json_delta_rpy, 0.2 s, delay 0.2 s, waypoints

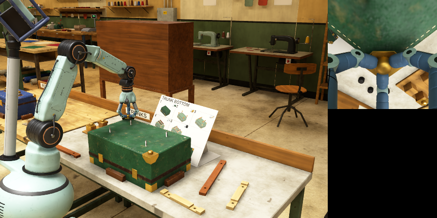R 457 -1 181, -1 -1 -100, -25 97 0, 18, tips 0 -16 132, 16 9 132, -14 8 132. Base. Camera -691 -1265 774, 72 63 -31, 66 -75 -1

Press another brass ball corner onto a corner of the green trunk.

{"arm": {"position": {"x": -2.4, "y": -2.0, "z": -13.9}, "rotation": {"roll": 0.4, "pitch": 0.1, "yaw": -0.6}, "grip": 0.02, "thumb": {"thumb_x": 0.0, "thumb_y": 12.9, "thumb_z": -9.4}, "index": {"index_x": -20.0, "index_y": -11.1, "index_z": -15.5}, "middle": {"middle_x": 19.9, "middle_y": -10.1, "middle_z": -16.0}}, "base": {"forward": -0.1, "left": 0.2, "turn_left": 0.0}}
